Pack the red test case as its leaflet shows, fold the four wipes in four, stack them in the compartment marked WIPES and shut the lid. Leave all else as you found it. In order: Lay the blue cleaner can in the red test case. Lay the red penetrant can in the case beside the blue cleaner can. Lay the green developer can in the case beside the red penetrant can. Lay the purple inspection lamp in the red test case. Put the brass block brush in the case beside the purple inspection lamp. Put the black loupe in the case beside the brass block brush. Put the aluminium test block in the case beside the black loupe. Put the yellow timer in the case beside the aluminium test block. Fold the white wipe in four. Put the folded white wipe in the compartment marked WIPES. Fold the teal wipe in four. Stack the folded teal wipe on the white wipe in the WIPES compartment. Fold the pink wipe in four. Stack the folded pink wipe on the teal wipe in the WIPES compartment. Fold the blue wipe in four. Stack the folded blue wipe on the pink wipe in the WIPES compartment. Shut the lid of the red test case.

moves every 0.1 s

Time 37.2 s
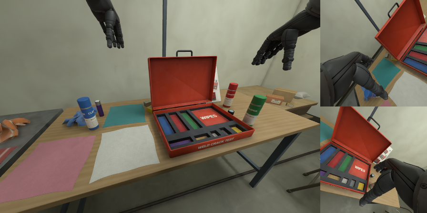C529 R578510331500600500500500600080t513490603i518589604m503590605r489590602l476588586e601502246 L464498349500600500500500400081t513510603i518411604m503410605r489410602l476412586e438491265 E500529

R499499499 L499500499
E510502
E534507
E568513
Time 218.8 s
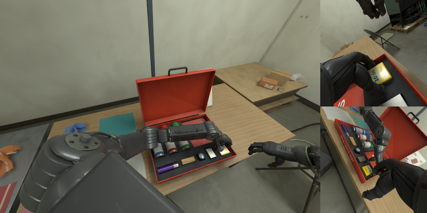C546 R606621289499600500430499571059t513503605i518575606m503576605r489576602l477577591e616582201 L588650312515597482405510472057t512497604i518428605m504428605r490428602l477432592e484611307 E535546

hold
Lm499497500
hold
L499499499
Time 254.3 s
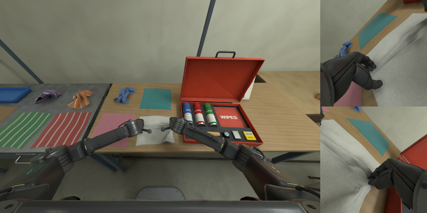C549 R518657341500600500497500600000t512534604i519541605m504541605r489538602l476540592e583608276 L470657338500600500502500400035t513485604i517437605m503438605r489438603l477435592e406604274 E500549

Lt500495500i500505500m500504500r500506500l500504500
Lt500495500i500504500m500504500r500506500l500504500
Lt500495500i500504500m500504500r500506500l500504500
Lt501495500i500505500m500504500r500506499l500505500
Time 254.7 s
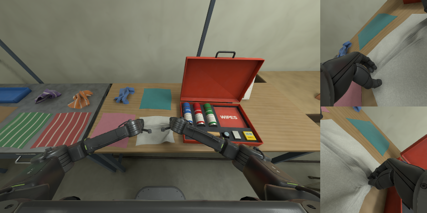C549 R518657341500600500497500600000t512534604i519541605m504541605r489538602l476540592e583608276 L470657337501600500502500400028t512483605i517442605m504442605r489445603l477440592e406604274 E500549

L499504500500500501500t501494500i500505500m500504500r500506499l500505500
Lt501493500i500505500m500504500r500506500l500505500
Li500505500m500504500l500506500
Lt500498499i500505500m500504500r500505500l500506500
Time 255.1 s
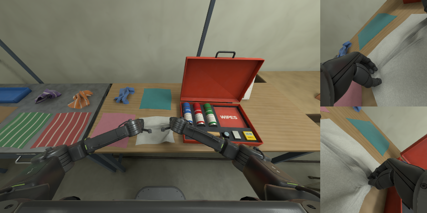C549 R518657341500600500497500600000t512534604i519541605m504541605r489538602l476540592e583608276 L470657338500600500502500400020t512480605i517448605m504448605r489453602l477447592e406604274 E500549

Li500505500m500504500r500506500l500506500
Li500506499m500504500r500506500l500506500
Li500501500m500504500r501506500l500506500
Lm500505500l500506500
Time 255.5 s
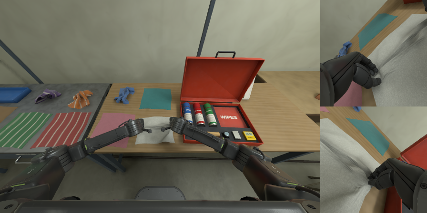C549 R518657341500600500497500600000t512534604i519541605m504541605r489538602l476540592e583608276 L470657338500600500502500400015t512479604i517452605m504453605r489460603l477455592e406604274 E500549

Lm500505500l500505500
Lm500505500
Lm500505500
Lm500504500
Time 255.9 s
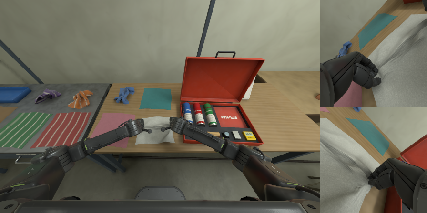C549 R518657341500600500497500600000t512534604i519541605m504541605r489538602l476540592e583608276 L470657338500600500502500400011t512479604i517453605m504458605r490462602l477460592e406604274 E500549

Lt500496500i500499500m500499500r500498500l500499500
Lt501488498i500504499m500501499
Lt502480495i500508497m500503498
Lt502476492i499511496m500506497
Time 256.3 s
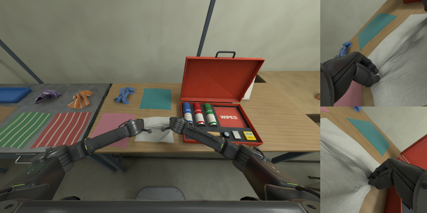C549 R518657341500600500497500600000t512534604i519542605m504541605r489538602l476540592e583608276 L470657338500600500502500400004t513473603i518454605m503460604r490460602l477459592e406604274 E500549

Lt502480493i499511496r500501500l500501500
Lm501505498
Lt501484494i500510496m501506498
Lt501483493i500511496
Lm501507498
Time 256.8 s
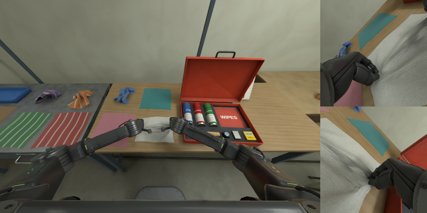C549 R518657341500600500497500600000t512534604i519541605m504541605r489538602l476540592e583608276 L470657338500600500502500400000t514468603i518456605m502461604r490461602l477460592e406604274 E500549

Lt501482493i499511496
Li499511495m502507497
Lt501481492i499512495
R501499499 L500501498i498512495
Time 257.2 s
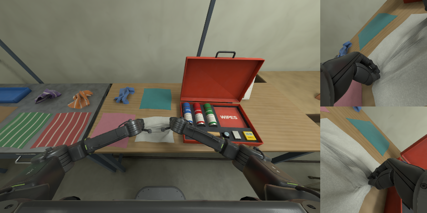C549 R519657341500600500497500600000t512534604i519541605m504541605r489538602l476540592e583608276 L469657338500600500502500400000t515469604i522459604m504462605r490461602l477460592e406604274 E500549

R501496499 L500499499i496510496
R501493500 L500495499t500480492
R500489500 L499491499i497511495
R500487499 L499487499
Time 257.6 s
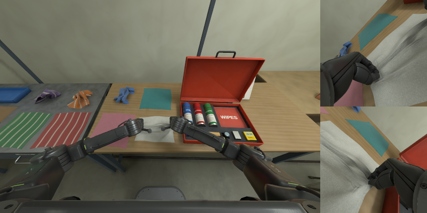C549 R519656341500600500497500600000t512534604i519542605m504541605r489538602l476540592e584608276 L469656337500600500502500400000t514468603i517457605m505462605r490461602l477460592e405603273 E500549

R500487498 L499486500
R501487499 L500487500i502513495
R501487499 L500487500
R501488500 L500489500
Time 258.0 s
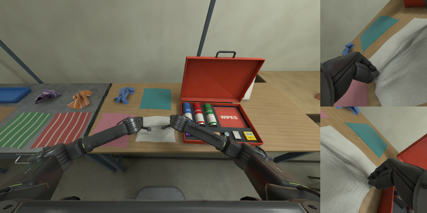C549 R519651340500600500498500600000t512534604i519542605m504541605r489538602l476540592e585607277 L469651337500600500502500400000t517461602i517456606m504468602r490461602l477460592e405602274 E500549

R501490499 L500490500i500514494
hold
R500497499
hold
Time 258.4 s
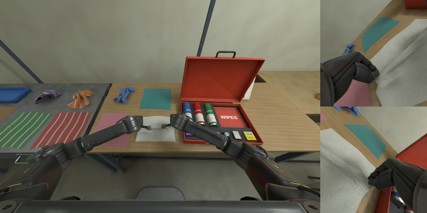C549 R519649341500600500498500600000t512534604i519542605m504541605r489538602l476540592e585606277 L469649337500600500502500400000t517461602i517455606m504468602r490461602l477460592e404602274 E500549

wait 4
L501500499
hold
hold
hold
R500496498 L500496498
R500492498 L500492498
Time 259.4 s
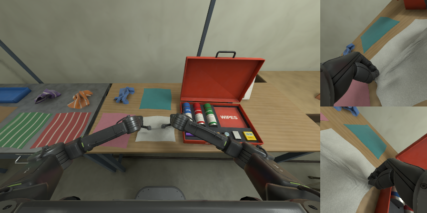C549 R519649340500600500498500600000t512534604i519542605m504541605r489538602l476540592e585606277 L469649337500600500502500400000t517461602i517455606m504468602r490461602l477460592e404602274 E500549

R500486497 L500486498
R500483496e503493506 L500482498e497493505
R500480496e507483513 L500480498e496491506
R500479496e512471521 L500479497e496491506
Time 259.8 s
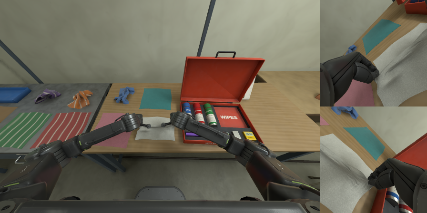C549 R519644340500600500497500600000t512534604i519542605m504541605r489538602l476540592e586604279 L469644337500600500502500400000t517461602i517455606m504468602r490461602l477460592e403600276 E500549

R500478495e514462526 L500478497e494487508
R501478495e513459527 L500477497e492478514
R502478495e511459525 L500478497e490470518
R501478495e508460522 L499478497e490465520
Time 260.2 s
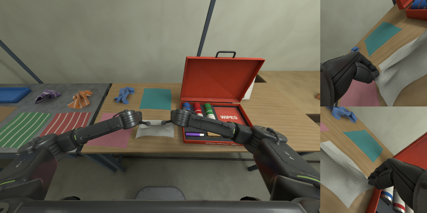C549 R519636338500600501498499600000t512534604i519542605m504541605r489538602l476540592e591592287 L469637336500600500502500400000t517461602i517455606m504468602r490461602l477460592e401594279 E500549

R501478495e506462519 L499478498e491464519
R501478495e505464517 L499477497e492465517
R501479495499501499500e503467514 L499478497e493468515
R501479495e502469512 L499479497e495470513
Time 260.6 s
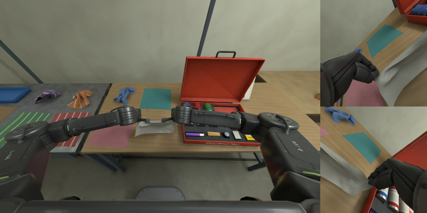C549 R519629337500600500498500600000t512534604i519542605m504541605r489538602l476540592e593580292 L469630335500600500502500400000t517461602i517455606m504468602r490461602l477460592e398582285 E500549

R501482496e501474510 L499481498e496475509
R500486496500500500500e501480507 L500485498e498480507
R500491497 L500490498e500488505
R500495498
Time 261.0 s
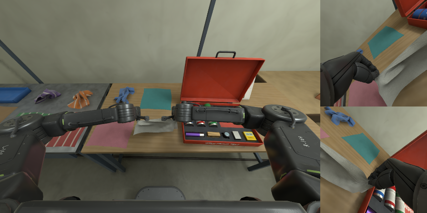C549 R519625336500600500498500600000t512534604i519542605m504541605r489538602l476540592e593573295 L469625335500600500502500400000t517461602i517455606m504468602r490461602l477460592e397575287 E500549

hold
hold
hold
hold
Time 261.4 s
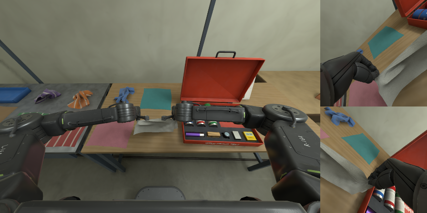C549 R519625336500600500498500600000t512534604i519542605m504541605r489538602l476540592e593572295 L469625335500600500502500400000t517461602i517455606m504468602r490461602l477460592e397575287 E500549

hold
hold
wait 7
R500502500 L500502500
R500506502e498496502 L500505502501500499500e501497502
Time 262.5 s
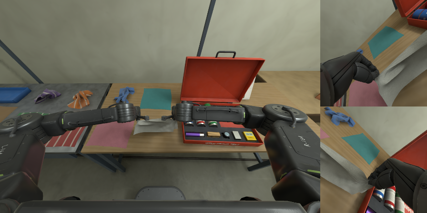C549 R519625336500600500498500600000t512534604i519542605m504541605r489538602l476540592e593572295 L469625335500600500502500400000t517461602i517455606m504468602r490461602l477460592e397575287 E500549

R500509505500499500500e497495504 L500509505e502496503
R500511508e496493505 L500511509e503495505
R500511512e495492506 L500511513
R501511515e493490507 L500510516
